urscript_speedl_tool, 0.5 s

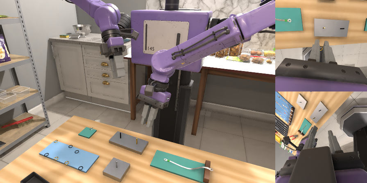R -67 230 620, 19 91 -38, -39 42 82, 40. L 35 374 530, -24 95 -18, -82 -10 57, 13. Base. Camera 453, 0 43 90, 100 0 0

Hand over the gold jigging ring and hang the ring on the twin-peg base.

speedl(in_tool([0.000, 0.000, 0.000, 0.00, 0.00, 0.00]), a=5) # right
rq_move(146) # right
speedl(in_tool([-0.001, 0.002, 0.013, 0.09, 0.23, 0.14]), a=5) # left
rq_move(228) # left
set_base([0.000, 0.000, 0.000])
